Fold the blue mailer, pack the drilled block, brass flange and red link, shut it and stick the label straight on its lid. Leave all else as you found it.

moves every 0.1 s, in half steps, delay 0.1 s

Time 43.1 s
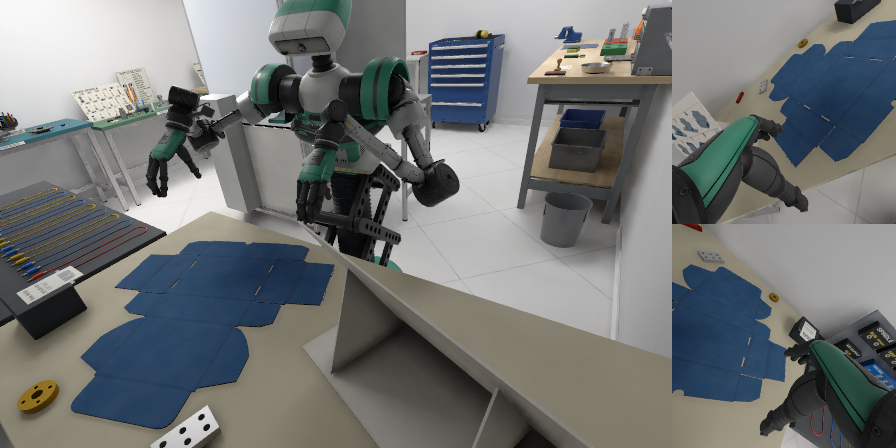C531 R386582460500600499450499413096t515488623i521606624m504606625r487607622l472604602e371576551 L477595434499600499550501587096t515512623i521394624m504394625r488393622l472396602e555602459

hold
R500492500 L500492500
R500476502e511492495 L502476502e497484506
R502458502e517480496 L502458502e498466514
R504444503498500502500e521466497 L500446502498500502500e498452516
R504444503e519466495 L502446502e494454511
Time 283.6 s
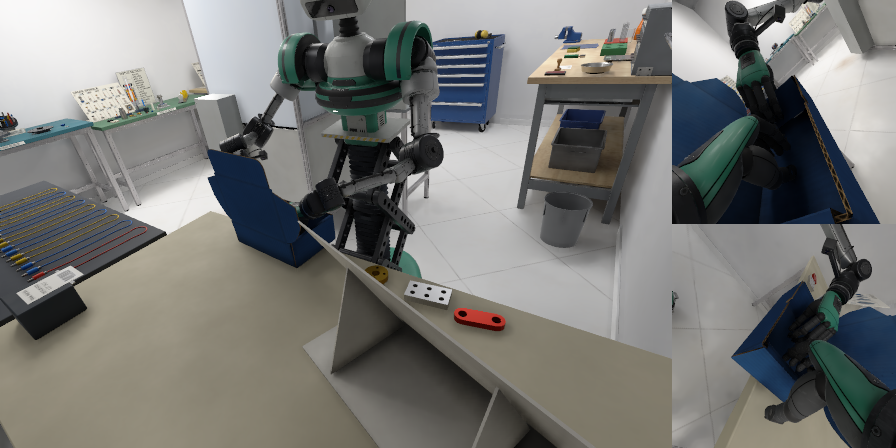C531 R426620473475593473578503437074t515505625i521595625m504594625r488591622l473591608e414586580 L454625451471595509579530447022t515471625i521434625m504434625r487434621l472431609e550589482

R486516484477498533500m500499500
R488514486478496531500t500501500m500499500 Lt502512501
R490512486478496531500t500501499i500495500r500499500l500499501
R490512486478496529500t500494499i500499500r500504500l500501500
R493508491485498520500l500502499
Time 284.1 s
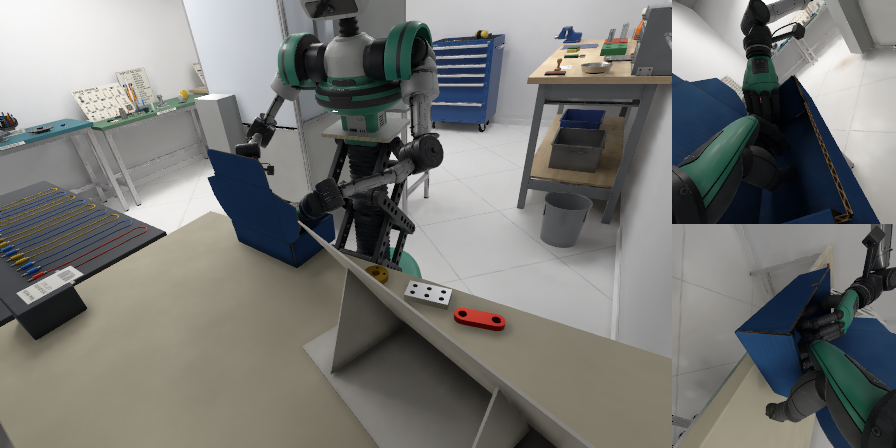C531 R422622469451575455577513438069t515508625i521591625m504592626r488589622l473591609e415588585 L453626451471595509579530447023t515472624i521434625m504434625r487434621l472431609e550589482

Ri501500500l499503499
Lt502512501
hold
Rt501507500i500501500m500493500r500493500l499497501
Rt503523500m500489500r499486500l496494502
Rt502522501m498494502r496491502l496492502
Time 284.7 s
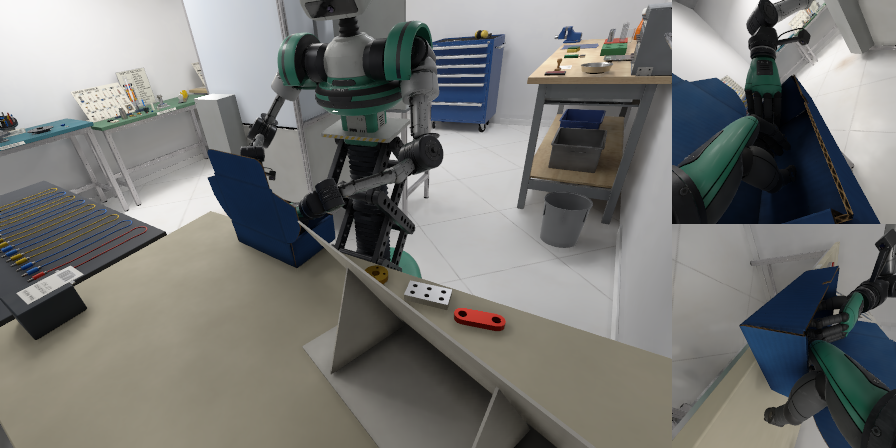C531 R421622468447570451577515438074t515503624i521594625m504590626r488591622l472593608e416589587 L453626451471595509579530447023t515472624i521434625m504434625r487434621l472431609e550589482

Rt503529497m500501500r497490500l498492502 Lt502511502
Rt504529493i500490501m501491499r499489500l501493501
Rt504528491i501486501m501488499r501489499l502493501
Rt504525490i501488501r502490499
Rt504525487i501495500r502490499l501496500
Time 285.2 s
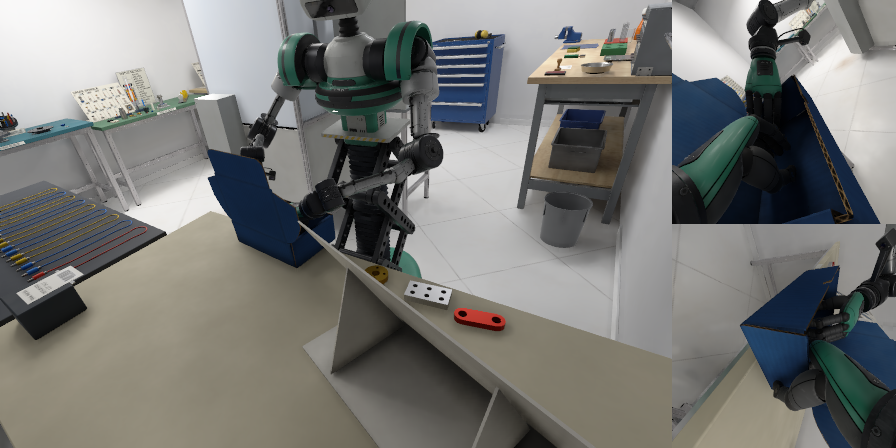C531 R421623468447570452577515438028t519541621i521588626m504581626r485572622l470581611e416589587 L453626451471595509579530447023t515472624i521434625m504434625r487434621l472431609e550589482

Rt503525487m500497500r501490499
Rt502526486r501490498l501497500 Lt502510502
Rl501497499
Lt503509502
Rr502489497l500497499 Lt503509503
Rt498508496i499499499m500495498r502506499l501504499
R503502496t497505498i499492499m500492497r502507499 Lt503509502
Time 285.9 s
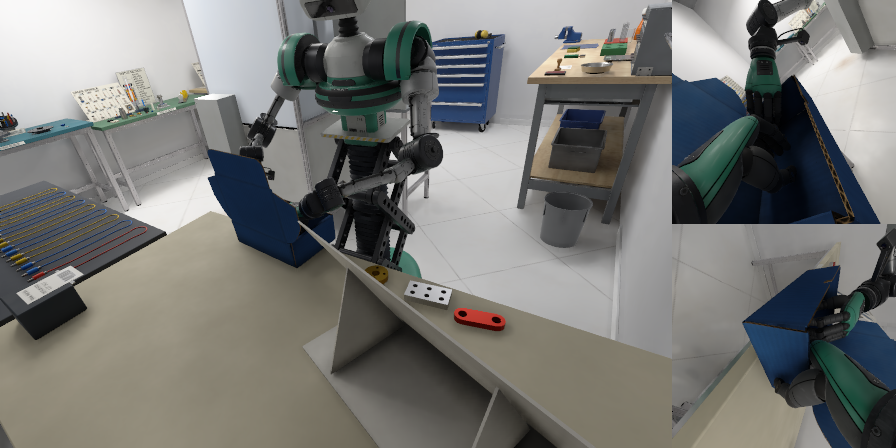C531 R420622468447569451577515438023t520545621i522586626m504579627r485569623l472573610e416589587 L453626451471595509579529447024t515473624i521434625m504434625r487434621l472431609e550589482

R500502500t499516492i499486499m500489497
R496502501t501522489i499485499m501489497
R492502503t501523488r500497499 Lt502510502
R491502505i500487499m501490498r500495499
R489502505t501520489m501489497 Lt502511502
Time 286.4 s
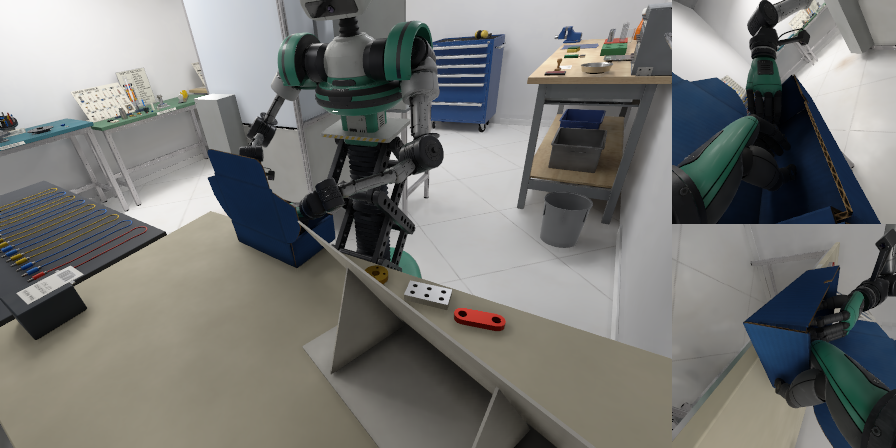C531 R420623469448570451577515438020t519545621i521583625m504577626r487575622l473577609e415588588 L454626451471595509579530447022t515471624i521434625m504434625r487434621l472431609e550589482

R489502505t501519490i500485499m501488497r500501500
R489502505r500503500
R489502505r500501500l500499500 Lt501513501
Rm500488497r500497500
Lt501515502
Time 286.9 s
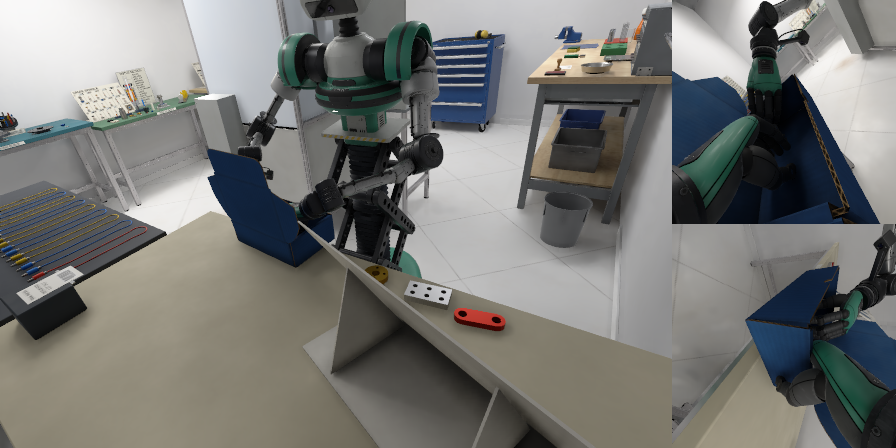C531 R419623470448570451577514438016t519548620i521581626m504577625r487574621l473577609e415588590 L453626452471595510579530447020t516469624i521434625m504434625r487434621l472431609e550589482

hold
Rr500501500 Lt501516502
hold
Lt501517502
Ri500487498r500499500l500499500 Lt501517503
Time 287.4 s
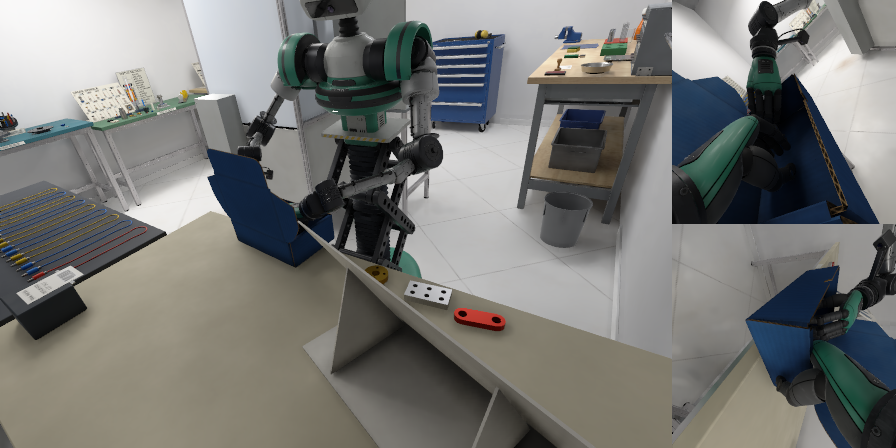C531 R419623470448570451577514438015t518548620i521581626m503576625r487573621l473577609e415588590 L453626452470595510579530447020t516469623i521434625m504434625r487434621l472431609e550589482

Lt501517503
R490502503
R487502504 Lt501518503
R487502504
hold
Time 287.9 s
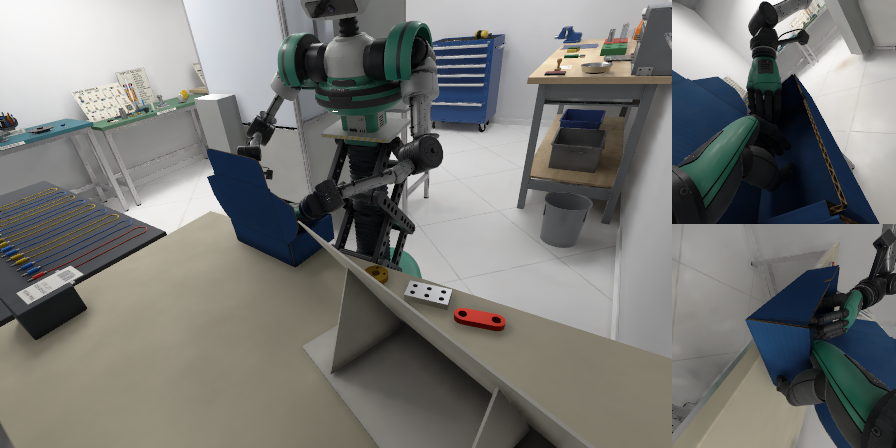C531 R418623471448570452577514438014t519549620i522580625m503575625r487572621l473576609e414587590 L453626452470595510579530447020t516469623i521434625m504434625r487434621l472431609e550589482

Lt500520502
Lt500520502
Lt500521502
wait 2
R489502505 Lt500521502
R485502506t502517491m501489498r500499500 Lt500522502
Ri499487498
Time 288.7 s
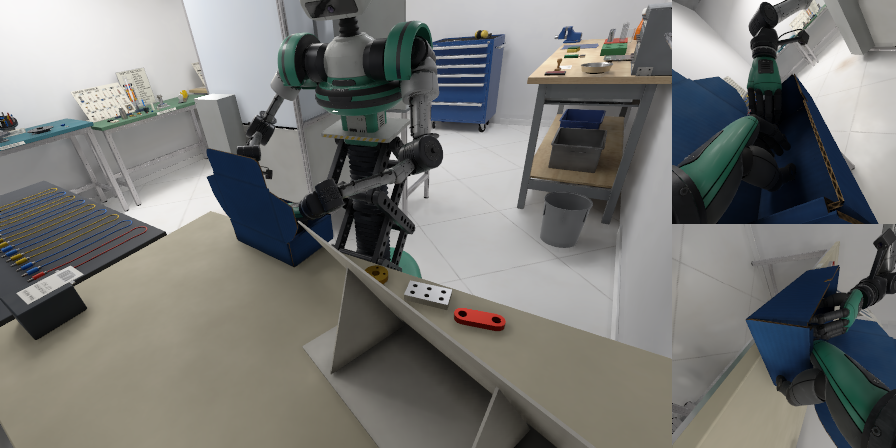C531 R418623471448570452577514438013t519549620i522580625m503575625r487572621l473576609e414587590 L453626452470595510579530447021t516470624i521434625m504434625r487434621l472431609e550589482

Lt500523502
Rm500488497r500498499l500499500
Rr500497499
hold
hold
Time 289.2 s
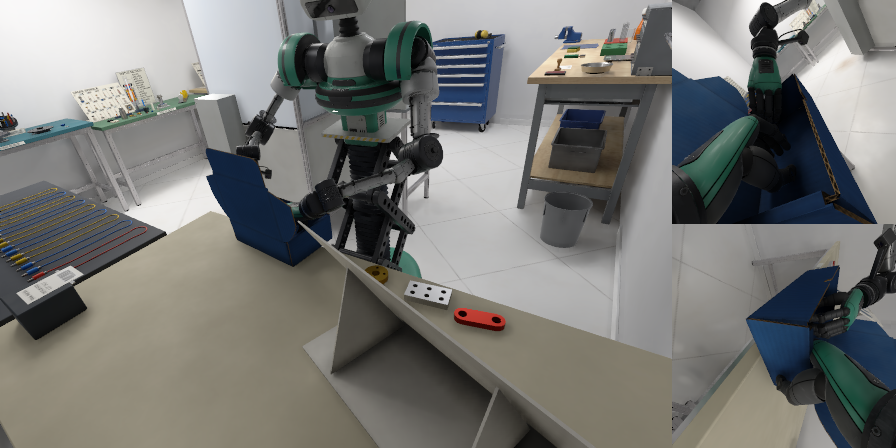C531 R417623472447570452577515438012t519550620i521579625m504575626r487571621l473575609e414587591 L453626452470595510579530447023t515471624i521434625m504434625r487434621l472431609e550589482

R490502501505500495500 L504524499
R490500501511500491500 L504526499
R490498499514498488500 L504528499
R490498497514498488500i500488498r500497500l500499500 L504530499
R490498499t502515492 L504532499
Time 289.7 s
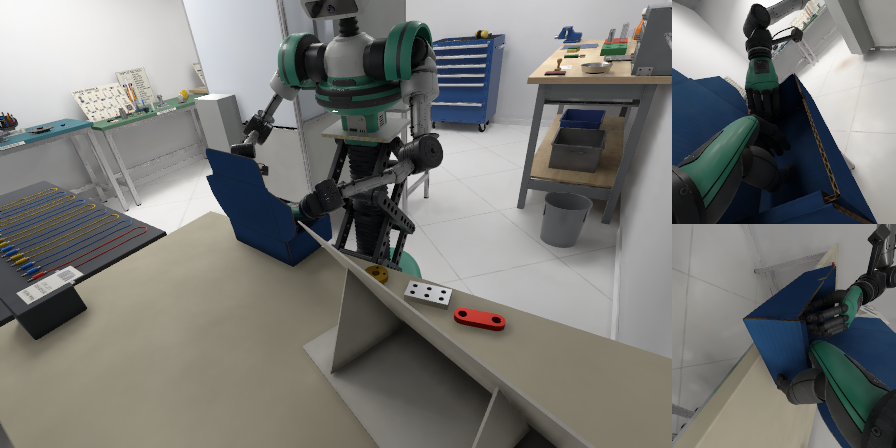C531 R417623472453577457578514439008t519552619i521577625m503573625r487571621l473575609e412586588 L453626452470595510579530447022t516471624i521434625m504434625r487434621l472431609e550589482

R492498501r501497500
R492498503502502498500m500491499r501496499l500498500 L504534501
R490498503m500490498
R490498503t501513493i499491498r500495499 Lt499523503
Ri499490498m501489497
